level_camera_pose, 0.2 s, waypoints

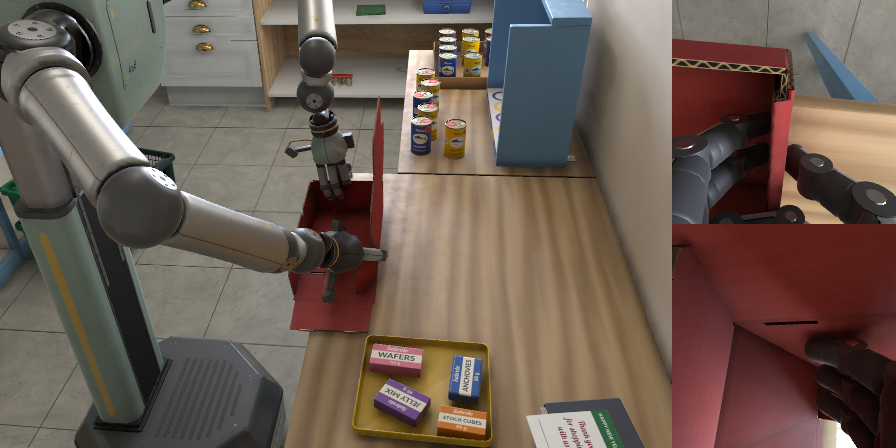R 17 805 1022, 46 57 68, -87 17 45, 49, tips 0 -37 145, 23 23 142, 0 30 147, -23 30 147. L -29 787 1232, 18 98 -1, 10 -1 99, 4, tips 0 6 142, 23 -15 148, 0 -16 146, -23 22 96. Base. Camera 1642, -3 58 81, 100 5 0
R504701506546557568413517545049t500500500i500500500m500500500r500500500 L493697558518598499510499599004t500500500i500500500m500500500r500500500 B500500500

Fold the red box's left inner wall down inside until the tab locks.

R504705504546559567413517546047t500502499i500507504 L492699558519598499511499599000t500491496i500509497m500502501r500499502
